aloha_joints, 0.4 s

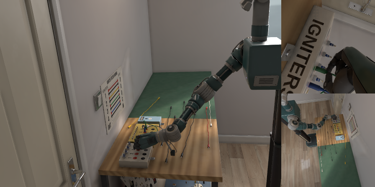R joints 46 -7 -86 46 -36 -53 31, 668 127 71, 77 -52 -36, 57 82 3, 0, tips 15 39 105, 19 53 108, 7 45 63, -10 43 56, -22 41 51. Torso joints 874. Base. Camera 318 1413 851, 21 -91 -34, -98 -20 -8
[0.810, -0.124, -1.505, 0.807, -0.630, -0.917, 0.533, 0.00, 0.015, 0.039, 0.105, 0.019, 0.053, 0.108, 0.007, 0.045, 0.063, -0.010, 0.043, 0.056, -0.022, 0.041, 0.051, 0.874, 0.000, 0.000, 0.000]

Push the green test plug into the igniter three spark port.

[0.798, -0.097, -1.481, 0.884, -0.612, -0.952, 0.470, 0.14, 0.018, 0.026, 0.108, 0.017, 0.067, 0.107, 0.006, 0.044, 0.071, -0.010, 0.040, 0.065, -0.021, 0.040, 0.060, 0.874, 0.000, 0.000, 0.000]
